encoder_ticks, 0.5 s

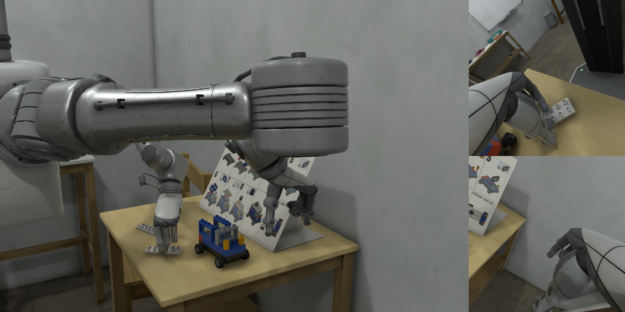R joints 66 85 -69 127 -125 62 -101, 522 -287 195, 2 9 -100, 99 -14 0, 56, tips 11 2 134, 16 100 136, 7 47 80, -11 43 71. L joints 71 52 -98 120 103 -40 -59, 426 99 15, 0 0 -100, 57 82 0, 5, tips 17 -35 122, 19 -66 123, 7 -47 76, -11 -43 67. Torso joints 711. Base. Camera -83 -928 566, 57 78 -25, 81 -59 0
2796,3020,1261,3498,629,2758,896,56,11,2,134,16,100,136,7,47,80,-11,43,71,2860,2643,935,3417,3214,1598,1375,5,17,-35,122,19,-66,123,7,-47,76,-11,-43,67,711,0,0,2048

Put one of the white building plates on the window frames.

2795,3019,1260,3498,628,2757,896,55,11,2,134,16,100,136,7,47,80,-11,44,71,2959,2595,1035,3353,3420,1365,1156,0,17,-42,120,19,-59,120,7,-47,71,-11,-45,61,712,0,0,2048
